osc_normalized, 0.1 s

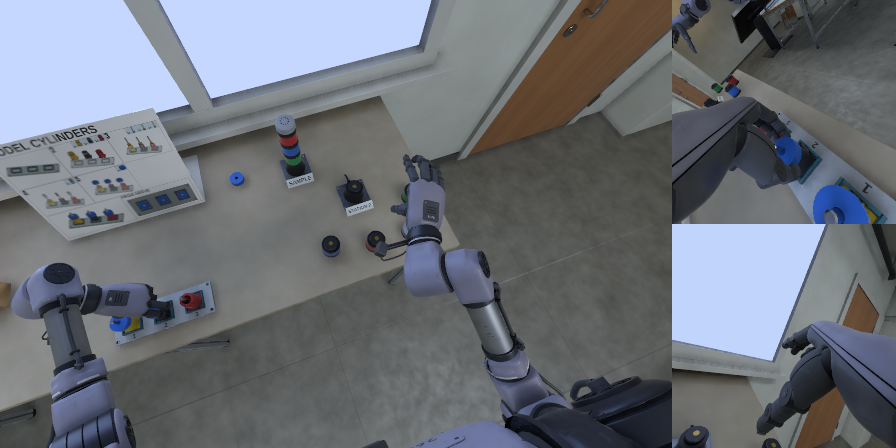R 456 -265 1124, 72 -12 -68, 57 -46 68, 96, tips 15 -12 123, 26 105 124, 5 106 125, -16 106 122, -40 102 103. L 429 413 915, 0 1 -100, 32 95 1, 38, tips 15 -20 124, 23 -72 125, 5 -74 125, -12 -43 55, -28 -40 51. Base. Camera 213 -19 1685, 34 -12 -93, -34 -94 0

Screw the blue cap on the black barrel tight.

[0.000, 0.000, 0.000, 0.000, 0.000, 0.000, -1.00, 0.000, 0.000, 0.000, 0.000, 0.000, 0.000, 0.000, 0.000, 0.000, 0.000, 0.000, 0.000, 0.000, 0.000, 0.000, 0.000, 0.000, 0.000, 0.001, 0.001, 0.181, 0.20, 0.000, 0.000, 0.000, 0.000, 0.000, 0.000, 0.000, 0.000, 0.000, 0.000, 0.000, 0.000, 0.000, 0.000, 0.000, 0.000, 0.000, 0.000]
